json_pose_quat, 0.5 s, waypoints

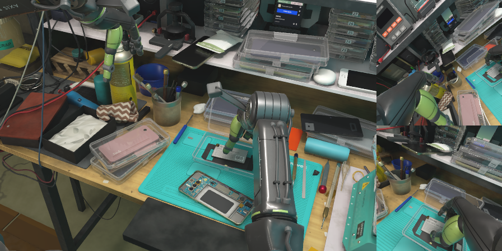R 603 -258 47, -4 35 -94, 100 9 -1, 25, tips 15 19 125, 15 75 126, 6 43 74, -10 40 66, -21 39 60. L 541 -33 231, 0 0 -100, -100 0 0, 96, tips 15 12 123, 21 -106 124, 4 -106 125, -13 -107 122, -28 -104 102. Camera -55 -448 642, 71 32 -63, 41 -91 0
{"right": {"position": [0.603, -0.258, 0.047], "rotation": [0.132, -0.665, -0.726, -0.116], "gripper": 0.025, "thumb": [0.015, 0.019, 0.125], "index": [0.015, 0.075, 0.126], "middle": [0.006, 0.043, 0.074], "ring": [-0.010, 0.040, 0.066], "little": [-0.021, 0.039, 0.060]}, "left": {"position": [0.541, -0.033, 0.231], "rotation": [0.000, -0.707, 0.707, 0.001], "gripper": 0.096, "thumb": [0.015, 0.012, 0.123], "index": [0.021, -0.106, 0.124], "middle": [0.004, -0.106, 0.125], "ring": [-0.013, -0.107, 0.122], "little": [-0.028, -0.104, 0.102]}}

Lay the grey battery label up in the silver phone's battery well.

{"right": {"position": [0.603, -0.258, 0.021], "rotation": [0.132, -0.665, -0.726, -0.117], "middle": [0.006, 0.044, 0.074], "little": [-0.021, 0.039, 0.059]}}
